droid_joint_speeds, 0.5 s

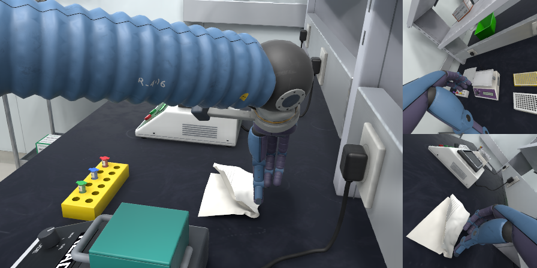R joints 106 85 -115 77 124 -58 -61, 632 -799 42, -1 -3 -100, 75 66 -3, 39, tips 15 14 144, 23 68 142, 6 68 142, -11 69 138. L joints 84 5 -47 79 35 -107 47, 842 -83 375, 0 0 -100, -100 0 0, 116, tips 15 27 139, 23 -111 142, 6 -111 142, -10 -112 137. Torso joints 357. Camera 239 -1185 373, 52 75 -40, 83 -56 2

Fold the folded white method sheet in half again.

[-0.09, -0.01, -0.01, -0.01, 0.06, 0.09, -0.08, 0.66, 0.000, 0.000, 0.000, 0.000, 0.000, 0.000, 0.000, 0.000, 0.000, 0.000, 0.000, 0.000, 0.00, 0.00, 0.00, 0.00, 0.00, 0.00, 0.00, 0.00, 0.000, 0.000, 0.000, 0.000, 0.000, 0.000, 0.000, 0.000, 0.000, 0.000, 0.000, 0.000, 0.000]
